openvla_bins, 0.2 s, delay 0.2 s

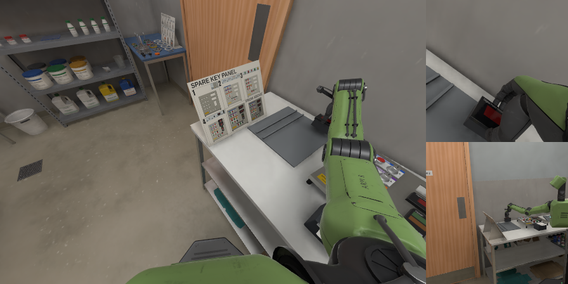R 560 -113 699, 1 67 75, 82 -43 37, 43, tips 15 18 124, 23 75 125, 6 76 125, -10 40 59. Base. Camera 549, 0 -65 -76

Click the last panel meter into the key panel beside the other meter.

96 114 125 127 119 116 75 128 128 128 128 128 128 128 128 128 128 128 128 128 128 128
